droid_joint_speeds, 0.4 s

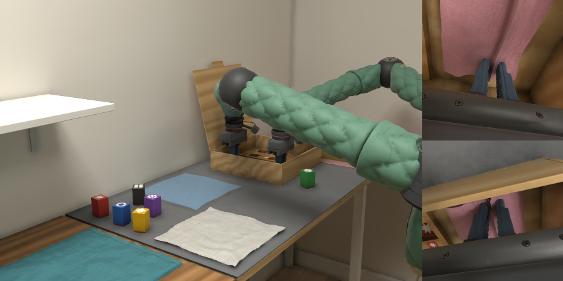R joints 110 47 -113 117 -82 76 -113, 683 -184 22, 0 0 -100, 1 100 0, 13. L joints 108 -1 -119 66 -61 72 -123, 887 -190 22, 0 0 -100, 0 100 0, 13. Torso joints 461. Base. Camera -121 1277 564, 59 -77 -25, -80 -60 -1

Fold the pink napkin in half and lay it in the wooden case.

[0.00, -0.02, 0.00, 0.00, 0.01, -0.01, 0.01, 0.79, 0.00, 0.03, 0.00, 0.03, -0.01, -0.01, 0.00, 0.79, 0.001, 0.000, 0.000, 0.000]
